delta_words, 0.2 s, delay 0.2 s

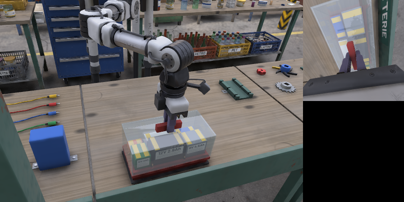R 72 467 516, 0 100 1, 31 0 -95, 16. Base. Camera 1413, 3 59 81, 100 -4 0

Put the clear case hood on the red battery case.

R down 9 away 1 close 16
